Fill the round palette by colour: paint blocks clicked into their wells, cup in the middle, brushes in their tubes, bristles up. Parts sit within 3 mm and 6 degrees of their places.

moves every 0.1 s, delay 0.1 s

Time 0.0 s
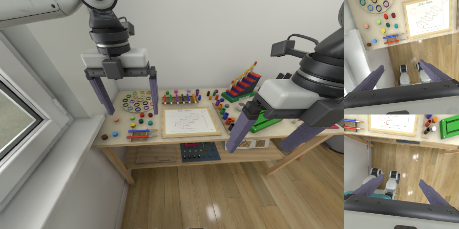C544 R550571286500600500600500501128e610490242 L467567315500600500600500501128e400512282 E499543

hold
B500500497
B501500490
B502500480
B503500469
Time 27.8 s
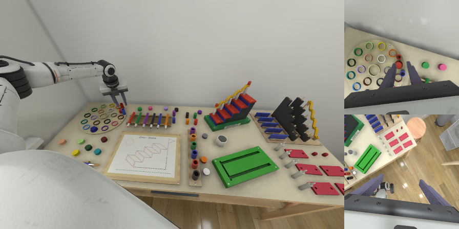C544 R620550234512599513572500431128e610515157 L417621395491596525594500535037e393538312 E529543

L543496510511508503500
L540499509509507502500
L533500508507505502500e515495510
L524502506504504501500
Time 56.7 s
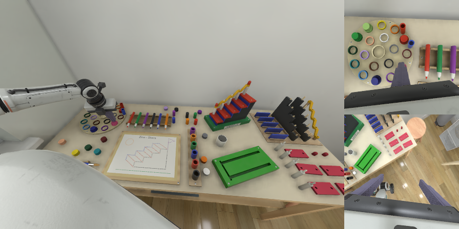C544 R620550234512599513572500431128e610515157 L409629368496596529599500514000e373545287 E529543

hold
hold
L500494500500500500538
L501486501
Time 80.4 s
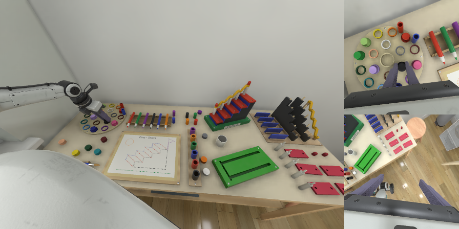C544 R620551234512599513572500431128e610515157 L397631370509596528596500471026e370542283 E529543

hold
hold
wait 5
L500502499
L500503499
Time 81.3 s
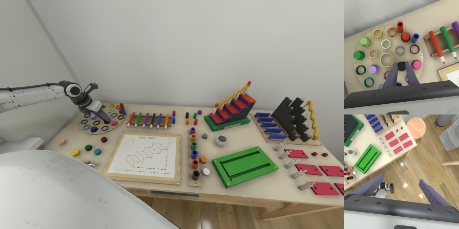C544 R620551234512599513572500431128e610515157 L397631370509596528596500471026e370544283 E529543

hold
hold
L500503499499500500511
hold
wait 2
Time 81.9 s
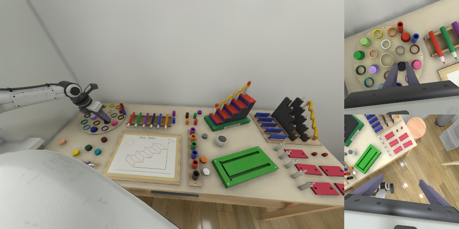C544 R620551234512598513572500431128e610515157 L397631370509595529596500471028e370544283 E529543

hold
hold
L500497501
L500492501
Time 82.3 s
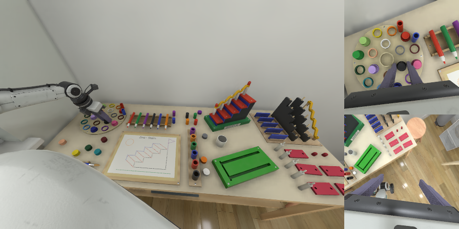C544 R620551234512599513572500431128e610515157 L397632370509596528596500471037e370544283 E529543

L500489501
L501491503
L501495504
hold
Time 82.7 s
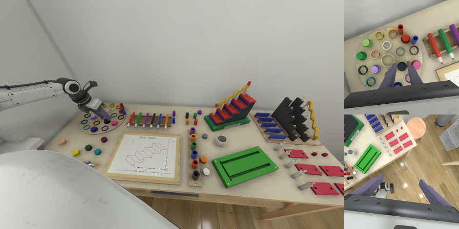C544 R620551234512599513572500431128e610515157 L397628371509596528596500471037e370544283 E529543

hold
hold
L500500500500500500463
hold
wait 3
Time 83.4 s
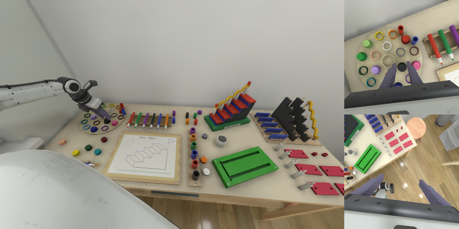C544 R620551234512599513572500431128e610515157 L397628371509596528596500471029e370544283 E529543

hold
hold
hold
L500503500
L500507500
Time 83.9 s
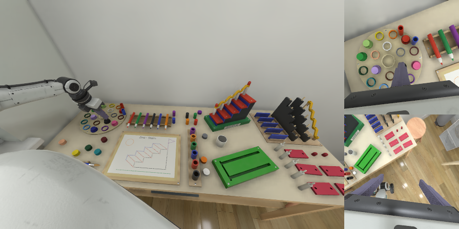C544 R620551234512599513572500431128e610515157 L397628371509596528596500471000e370544283 E529543

L500511500
L501514499
L501520499
L501525498
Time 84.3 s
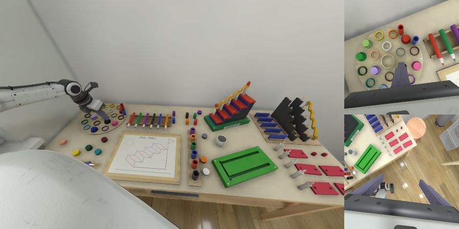C544 R620551234512598513572501431128e610516158 L397630372509595529596500471000e370544285 E529543

L501528498
hold
L501521498
L500509499
